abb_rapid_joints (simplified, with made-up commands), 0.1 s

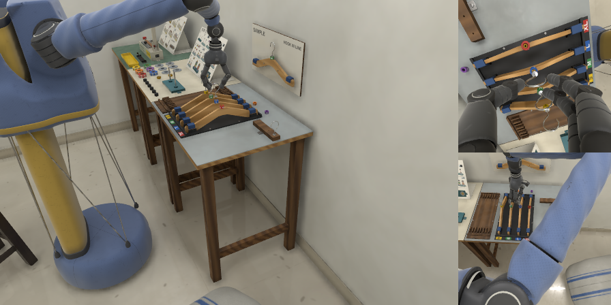R joints 112 32 -116 108 -72 17 4, 725 -142 1006, -6 1 -100, -94 34 5, 37, tips 0 -30 176, 15 33 178, -15 27 177. Torso joints 712. Base. Camera 152 -1672 1651, 32 78 -54, 91 -40 -4
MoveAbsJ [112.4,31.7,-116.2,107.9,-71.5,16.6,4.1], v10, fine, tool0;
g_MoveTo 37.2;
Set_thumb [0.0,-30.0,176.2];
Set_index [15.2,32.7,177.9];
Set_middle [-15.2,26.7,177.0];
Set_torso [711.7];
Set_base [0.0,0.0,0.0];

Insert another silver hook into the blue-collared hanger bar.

MoveAbsJ [111.9,31.7,-116.3,107.8,-71.3,16.2,4.1], v50, fine, tool0;
g_MoveTo 22.4;
Set_thumb [0.0,-26.3,174.7];
Set_index [15.2,27.5,176.9];
Set_middle [-15.2,26.7,176.8];
